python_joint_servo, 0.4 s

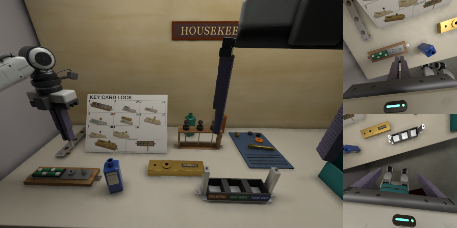R joints 144 9 -105 77 -37 98 -116, 374 -11 393, 0 0 -100, 0 -100 0, 128. L joints 123 84 -102 88 93 -111 19, 377 548 216, 0 0 -100, 26 -97 0, 7. Torso joints 360. Base. Camera 153 40 519, 80 38 -45, 43 -90 0
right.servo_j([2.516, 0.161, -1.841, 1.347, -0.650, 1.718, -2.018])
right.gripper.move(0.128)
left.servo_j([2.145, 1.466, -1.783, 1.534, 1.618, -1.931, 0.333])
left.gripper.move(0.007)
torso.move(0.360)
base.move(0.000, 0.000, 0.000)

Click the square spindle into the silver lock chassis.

right.servo_j([2.516, 0.161, -1.841, 1.347, -0.651, 1.718, -2.018])
left.servo_j([1.992, 1.585, -1.840, 1.540, 1.560, -1.718, 0.342])
left.gripper.move(0.000)
